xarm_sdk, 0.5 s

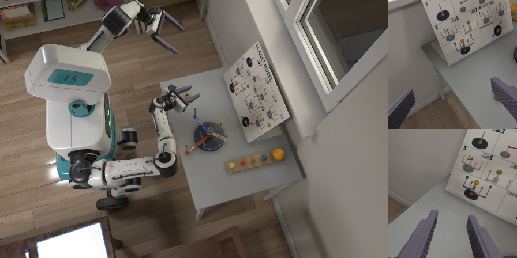R 524 157 171, 69 47 -55, 57 -82 0, 49. L 480 401 265, 69 -27 -68, -33 -94 4, 128. Base. Camera 387 -583 1646, 7 35 -93, 99 -14 3
right.set_servo_cartesian([523.6, 156.9, 171.4, 179.8, -56.5, 34.6])
right.set_gripper_position(327)
left.set_servo_cartesian([480.4, 401.3, 265.1, 176.9, -47.4, -17.2])
left.set_gripper_position(850)
base.move(0.0, 0.0, 0.0)

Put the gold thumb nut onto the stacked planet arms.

right.set_servo_cartesian([504.5, 211.2, 70.0, 180.2, -57.5, 46.1])
left.set_servo_cartesian([480.5, 400.7, 265.2, 176.9, -47.4, -17.2])
base.move(0.2, 0.0, 0.0)
